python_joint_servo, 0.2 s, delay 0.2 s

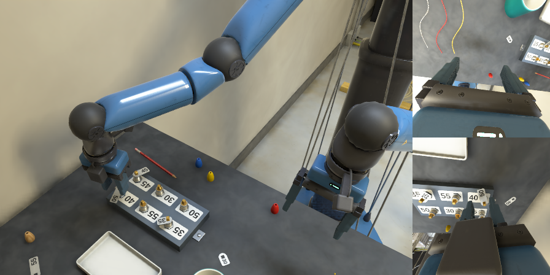R joints 33 43 48 -4 -96 -38, 551 -542 935, -11 -1 -99, 7 -100 1, 36. L joints -34 26 93 4 -107 -151, 518 -93 1027, 14 -16 -98, -12 -98 15, 94. Torso joints 768. Camera 968 -121 1602, -67 -29 -68, -40 92 0
right.servo_j([0.578, 0.750, 0.830, -0.075, -1.668, -0.655])
right.gripper.move(0.036)
left.servo_j([-0.587, 0.461, 1.617, 0.065, -1.872, -2.638])
left.gripper.move(0.094)
torso.move(0.768)

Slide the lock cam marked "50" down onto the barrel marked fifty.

right.servo_j([0.572, 0.842, 0.563, -0.078, -1.500, -0.708])
